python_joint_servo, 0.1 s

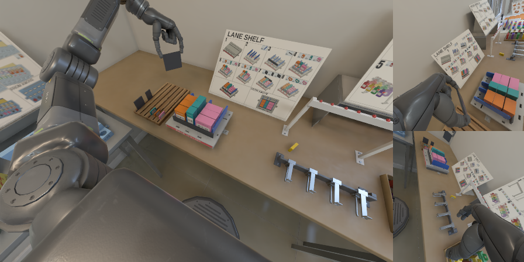R joints 94 107 -70 120 119 -76 -29, 295 -401 209, 0 0 -100, 71 70 1, 79, tips 15 0 124, 24 94 126, 6 94 125, -10 40 66, -21 39 60. L joints 93 60 -59 63 111 -94 -21, 511 396 259, -21 -28 -94, -80 60 0, 47, tips 15 -5 125, 15 -88 125, 7 -45 63, -10 -43 56, -22 -42 51. Torso joints 270. Base. Head 29 52. Camera 84 37 499, 49 30 -82, 49 -87 -3
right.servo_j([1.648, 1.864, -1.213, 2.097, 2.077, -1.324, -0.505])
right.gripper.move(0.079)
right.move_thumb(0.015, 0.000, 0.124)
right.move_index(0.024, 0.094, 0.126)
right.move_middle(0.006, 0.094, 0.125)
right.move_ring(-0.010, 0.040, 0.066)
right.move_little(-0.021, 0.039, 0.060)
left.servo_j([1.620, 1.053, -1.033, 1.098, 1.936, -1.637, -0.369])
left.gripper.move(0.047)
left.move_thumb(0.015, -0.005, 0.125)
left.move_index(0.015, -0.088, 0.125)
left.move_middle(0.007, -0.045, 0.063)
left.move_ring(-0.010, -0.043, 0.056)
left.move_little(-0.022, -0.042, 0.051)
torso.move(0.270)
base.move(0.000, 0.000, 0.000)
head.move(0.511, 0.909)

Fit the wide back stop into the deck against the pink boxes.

right.servo_j([1.649, 1.864, -1.211, 2.096, 2.078, -1.326, -0.505])
right.move_index(0.024, 0.093, 0.125)
right.move_little(-0.021, 0.039, 0.059)
left.servo_j([1.635, 0.937, -1.067, 1.128, 2.022, -1.706, -0.473])
left.gripper.move(0.032)
left.move_thumb(0.016, -0.018, 0.125)
left.move_index(0.016, -0.075, 0.125)
left.move_middle(0.007, -0.045, 0.062)
